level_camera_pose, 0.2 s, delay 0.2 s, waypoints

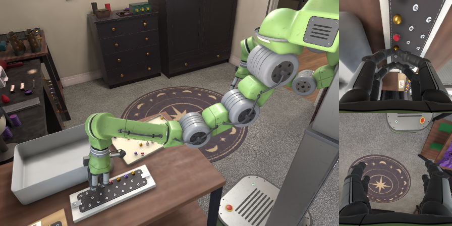R 375 644 1071, -1 100 0, -76 -1 -65, 126, tips 18 -74 147, 18 74 147, -18 74 147, -18 -74 147. L -284 660 486, -25 96 -12, 45 1 -89, 0, tips 18 7 144, 18 -8 146, -18 -5 146, -18 7 146. Base. Camera 705, -2 59 81, 100 4 0
R594661518499600500424499435126t500500500i500500500m500500500r500500500 L429665371475596488545501411000t500500500i500500500m500500500r500500500 B500500500

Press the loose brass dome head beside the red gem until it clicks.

R593661517500600500424500435126 L429665372477597488546500411000i500501500
